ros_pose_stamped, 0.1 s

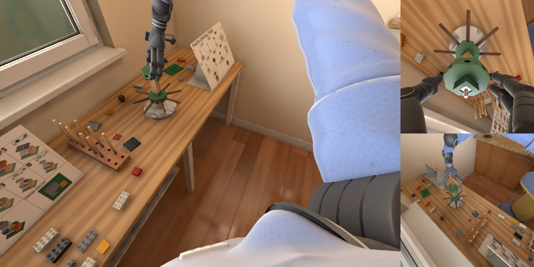R 922 -136 254, 0 36 -93, -100 2 1, 107, tips 0 -66 176, 15 63 178, -15 64 178. Base. Camera 128 -36 688, 59 -26 -76, -40 -91 0
pose: {position: {x: 0.9222, y: -0.1359, z: 0.2541}, orientation: {x: -0.687, y: 0.703, z: 0.131, w: 0.128}}
gripper: {position: 0.1069}
thumb: {thumb_x: 0.0000, thumb_y: -0.0658, thumb_z: 0.1764}
index: {index_x: 0.0152, index_y: 0.0634, index_z: 0.1780}
middle: {middle_x: -0.0152, middle_y: 0.0639, middle_z: 0.1780}
base: {forward: 0.0000, left: 0.0000, turn_left: 0.000}

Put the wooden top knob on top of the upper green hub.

pose: {position: {x: 0.9223, y: -0.1396, z: 0.2604}, orientation: {x: -0.687, y: 0.703, z: 0.131, w: 0.128}}
gripper: {position: 0.1072}
thumb: {thumb_x: 0.0000, thumb_y: -0.0657, thumb_z: 0.1764}
index: {index_x: 0.0152, index_y: 0.0638, index_z: 0.1780}
middle: {middle_x: -0.0152, middle_y: 0.0644, middle_z: 0.1780}
